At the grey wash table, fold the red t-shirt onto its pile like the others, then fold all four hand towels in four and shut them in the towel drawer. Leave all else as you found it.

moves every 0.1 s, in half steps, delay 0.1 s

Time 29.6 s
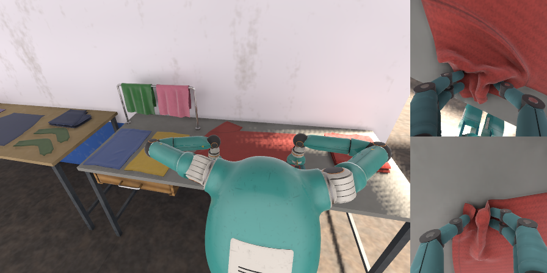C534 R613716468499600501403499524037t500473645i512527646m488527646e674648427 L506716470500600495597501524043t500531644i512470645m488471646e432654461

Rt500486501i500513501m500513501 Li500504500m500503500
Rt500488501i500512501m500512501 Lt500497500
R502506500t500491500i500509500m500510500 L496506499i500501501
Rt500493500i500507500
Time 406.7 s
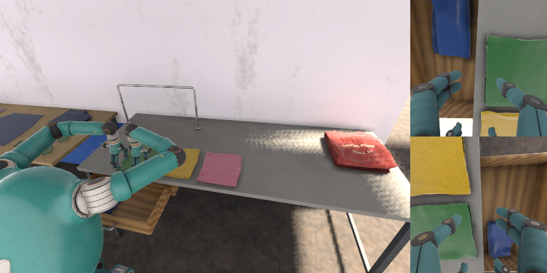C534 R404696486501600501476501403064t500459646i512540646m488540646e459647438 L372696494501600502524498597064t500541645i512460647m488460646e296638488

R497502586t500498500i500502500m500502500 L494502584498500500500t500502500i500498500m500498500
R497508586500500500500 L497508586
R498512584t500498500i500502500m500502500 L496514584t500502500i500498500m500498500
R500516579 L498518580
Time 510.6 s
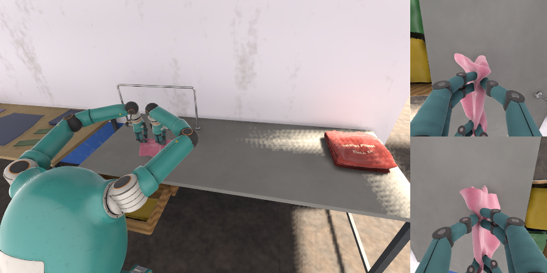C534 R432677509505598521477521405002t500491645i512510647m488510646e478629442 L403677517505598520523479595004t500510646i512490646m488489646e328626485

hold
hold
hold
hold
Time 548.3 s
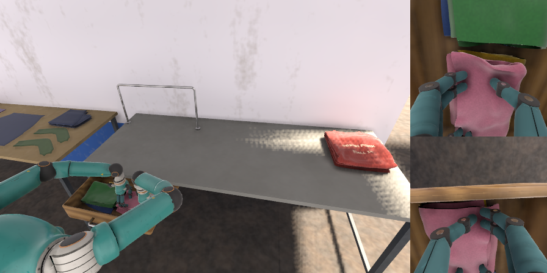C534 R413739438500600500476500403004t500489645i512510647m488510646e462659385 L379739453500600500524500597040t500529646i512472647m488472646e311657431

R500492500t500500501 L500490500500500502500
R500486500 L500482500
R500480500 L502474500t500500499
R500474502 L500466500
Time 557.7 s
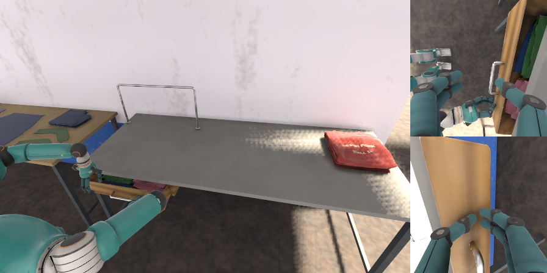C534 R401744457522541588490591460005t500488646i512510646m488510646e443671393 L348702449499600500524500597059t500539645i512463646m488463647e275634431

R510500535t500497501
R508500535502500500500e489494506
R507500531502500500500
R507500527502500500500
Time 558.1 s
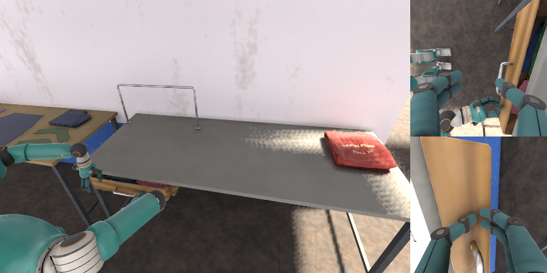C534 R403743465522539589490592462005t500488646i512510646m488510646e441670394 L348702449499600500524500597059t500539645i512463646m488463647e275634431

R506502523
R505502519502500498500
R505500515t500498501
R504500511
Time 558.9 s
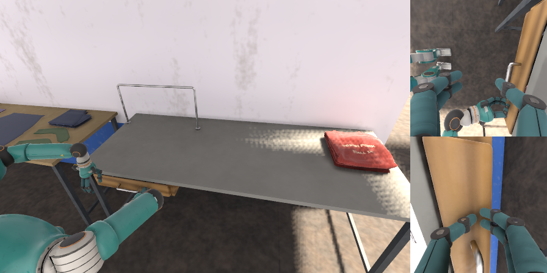C534 R404743471522538590492593463005t500488646i512510646m488510646e440670394 L348702449499600500524500597059t500539645i512463646m488463647e275634431

Rt500498501
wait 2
R503502506
R504502510
R504502511
R504502513t500499500
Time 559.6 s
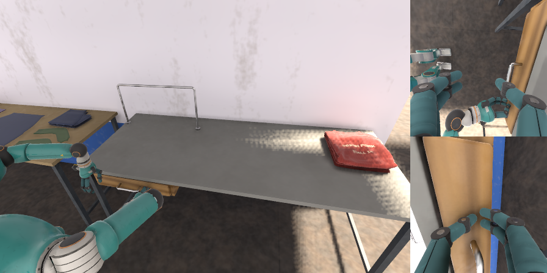C534 R405743472522538590492593463005t500488646i512510646m488510646e440670394 L348702449499600500524500597059t500539645i512463646m488463647e275634431

R504500513
R504500511
R504502511
R504502511
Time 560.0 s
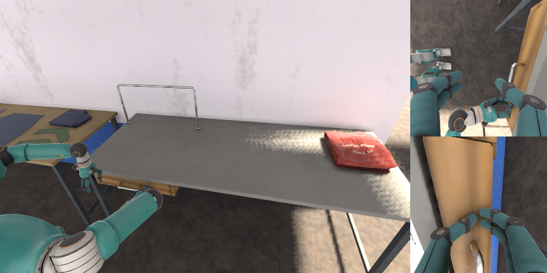C534 R405743475522538590492593463004t500489645i512510646m488510646e439670395 L348702449499600500524500597059t500539645i512463646m488463647e275634431

R504502511
R504500513
R502500514
R502500512t500498501
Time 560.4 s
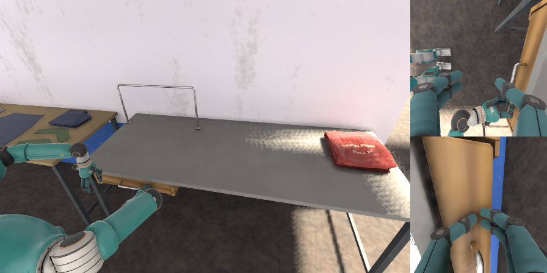C534 R406743477522538590492593463003t500490645i512510646m488510646e438670395 L348702449499600500524500597059t500539645i512463646m488463647e275634431

R500502500t500497502
hold
Rt500496502
hold
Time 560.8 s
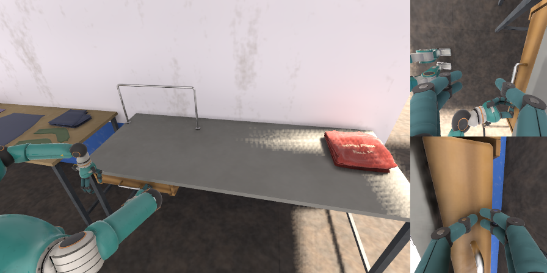C534 R406743477523538590492593463003t500489645i512510646m488510646e438670395 L348702449499600500524500597059t500539645i512463646m488463647e275634431

hold
Rt500496502
R500502500
R500502498
R499500496 L500500498t500501500i500499500m500499500
R499500492 L499500496502500500500
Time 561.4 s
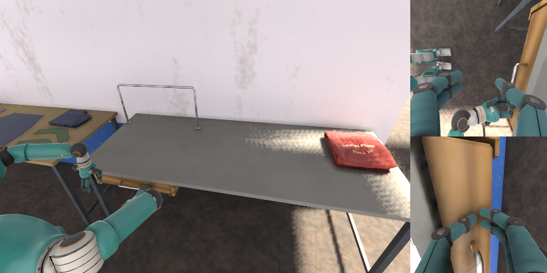C534 R406744477523538590492593463005t500488646i512510646m488510646e439670395 L348702448499600500524500597059t500539645i512462646m488462647e275634431

R496500487 L499500496t500502500i500498500m500498500
R495500481498500502500t500501499 L499500496502500500500t500501500
R496500476i500501500m500501500 L497500494502500500500t500502500i500498500m500498500
R496500474498500500500 L497498492504500499500i500498500m500498500
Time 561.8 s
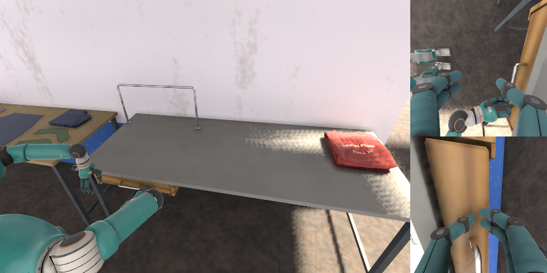C534 R405743472522539590491592462006t500487646i512510646m488510647e440670394 L347702447500600502524498597063t500541645i512461646m488461647e274634431

R493500471498500500500m500502500 L499498492504500499500t500503500i500497500m500497500
R492498467i500501500m500501500 L499498492504500499500
R494498465498500500500t500498499i500502500m500502500 L498500490506500499500t500503500i500497500m500497500
R494496465496500501500i500502500m500502500 L498500490
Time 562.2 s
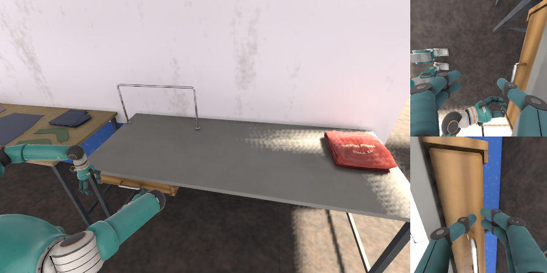C534 R404743466522540589490592461007t500487646i512511646m488512647e443670393 L347701446500600506524494597068t500543645i512458646m488458647e273633430

R494494465492500503500t500494500i500506500m500506500 L499498492504500497500t500503500i500497500m500497500
R494492467489500504500 L497498494504500497500i500497500m500497500
R496490468488500502500t500494500i500507500m500506500e513478502 L497500492504500499500t500504500i500496500m500496500
R496488468486500502500t500494500i500507500m500507500 L497500494
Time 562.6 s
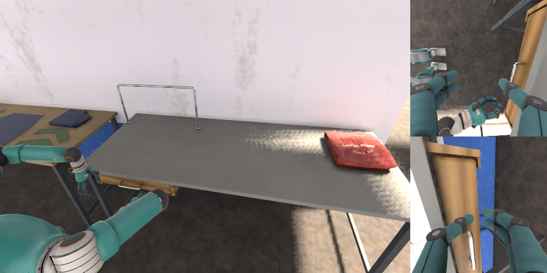C534 R402741457521548585488588453020t500480646i512518646m488518647e446667393 L346701444502600509524491597075t500547645i512454646m488454647e271633429

R498486468487500504500t500495500i500506500m500506500 L497500494502500500500t500504500i500496500m500496500
R498482468487500504500t500492500i500508500m500508500 L497498494504500499500
R500480467484500503500t500494500 L497498494t500503500i500496500m500496500
R501478469484500503500t500491500i500509500m500509500 L495500495502500500500
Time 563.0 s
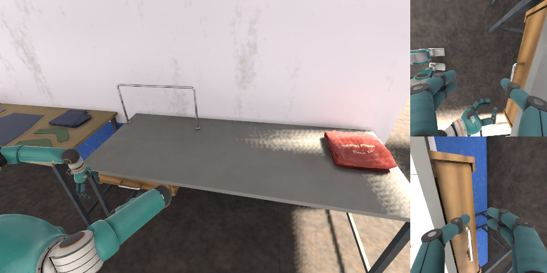C534 R402737449519558579486582444036t500472646i512526646m488526647e451661392 L346701443502599511524489596083t500550645i512451646m488451647e270632429

R501478471486502502500t500495500i500505500m500505500 L495500495504500499500t500504500i500496500m500496500
R501478471487502504500t500491500i500509500m500509500 L495500495504500499500t500503500
R503476471487500504500t500495500i500505500m500505500 L497498494t500504500i500496500m500496500
R503476471485500505500t500491500i500509500m500510500 L497498494502500500500
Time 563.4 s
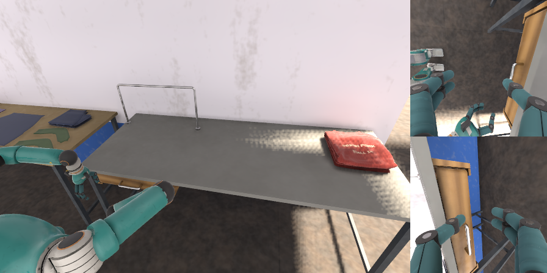C534 R403732443518567573483575436053t500464646i512534646m488534647e455655391 L345701442503599513524487596090t500554645i512447647m488447647e269632429

R501476471482500503500t500495500i500505500m500505500 L497498494504500499500t500504500i500496500m500496500
R503472473482500503500t500491500i500509500m500510500 L497500492504500499500
R503470473481500505500t500495500i500505500m500505500 L495500493504500499500t500504500i500496500m500496500
R503468473481500505500t500491500i500510500m500509500 L495500493504500499500
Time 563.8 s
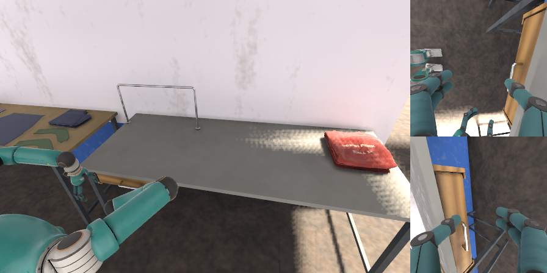C534 R403726436515577562481564426069t500456646i512542647m488543647e459647390 L344700440503599516524483596098t500558645i512443647m488443647e267632428

R505466471483500505500t500495500i500506500m500505500 L497500492504500499500t500504500i500496500m500496500
R505464473483500505500t500491500i500509500m500509500e516452489 L497498492
R506462475480500503500t500495500i500505500m500506500 L497498492504500499500t500504500i500496500m500496500
R506464475480500503500t500491500i500509500m500509500 L495498495
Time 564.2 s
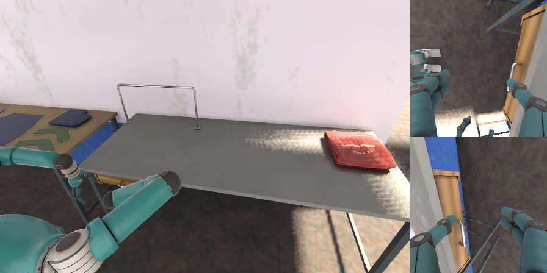C534 R404719430513584553480554418085t500448646i512550647m488550647e463637387 L343700439504598519524481595105t500561646i512440647m488440647e266631428

R506464477481500505500t500496500i500505500m500505500 L497500492504500499500t500504500i500496500m500496500
R506464479481500505500t500491500i500509500m500509500 L497498492
R506466479481500505500t500496500i500504500m500504500 L497498494504500499500t500504500i500496500m500496500
R505466481483500505500t500491500i500508500m500508500 L499500494
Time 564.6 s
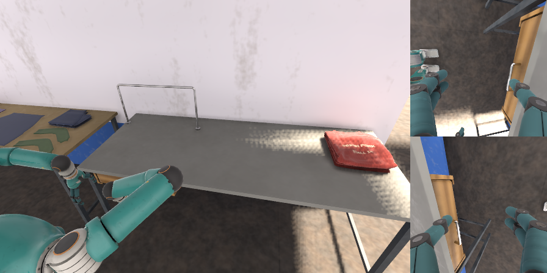C534 R406711424509592538478539411102t500440646i512559647m488559647e466629383 L342700437504597522524478595115t500567645i512435647m488435647e265631427

R505468483484500503500t500496500i500504500m500503500 L499500494504500497500t500504500i500496500m500496500
R505474485486500502500t500493500i500507500m500507500 L499500494
R504478489490500502500t500497500 L497500496502500500500t500503500i500497500m500497500
R505480491492500501500t500495500i500506500m500506500 L500498498
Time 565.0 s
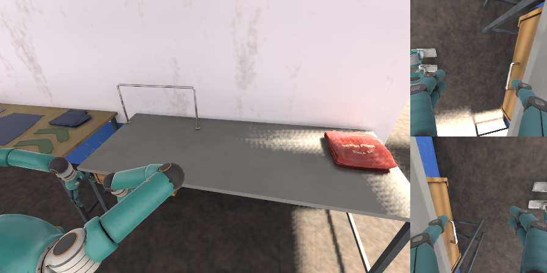C534 R407705421507595530477531408116t500433646i512566647m488566647e468624380 L342700436505597524523476594123t500570645i512431647m488431647e264631427

R505484493492500501500t500496500i500504500m500504500 L500498498502500500500
R503488495494500501500
R501490496496502501500t500498500i500502500m500502500 L500500498502500500500
R502494498496500501500i500501500
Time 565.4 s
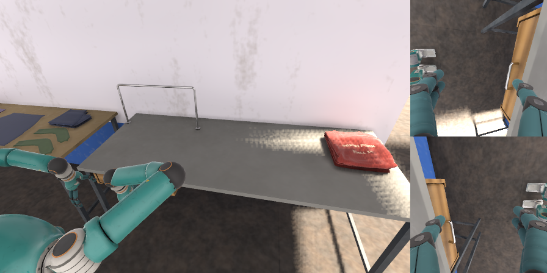C534 R407702420506596526477527407124t500429646i512570647m488570647e469622379 L342700436506597525523475594124t500571645i512430647m488430647e264631427

R502498500
hold
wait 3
R500500498
hold
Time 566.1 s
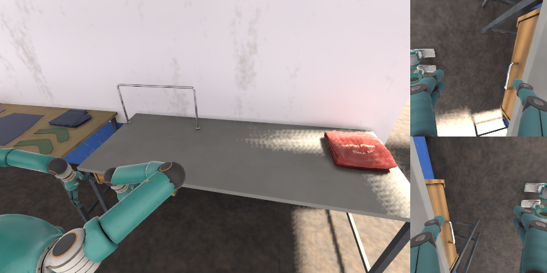C534 R407702419506597525477526406125t500429646i512571647m488571647e469622378 L342700436506597525523474594124t500571645i512430647m488430647e264631427

hold
hold
hold
hold
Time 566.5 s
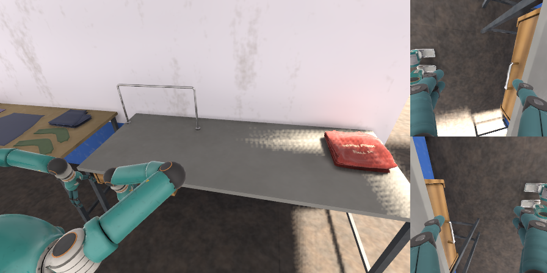C534 R407702419506597525477526406125t500429646i512571647m488571647e469622378 L342700436506597525523474594124t500571645i512430647m488430647e264631427

hold
hold
hold
hold
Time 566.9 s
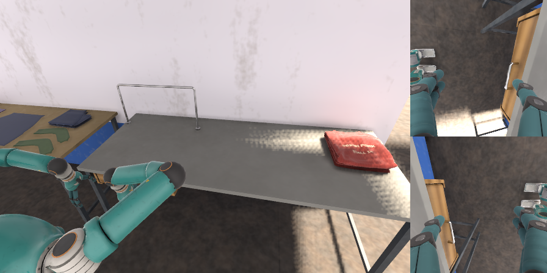C534 R407702419506597525477526406125t500429646i512571647m488571647e469622378 L342700436506597525523474594124t500571645i512430647m488430647e264631427

done
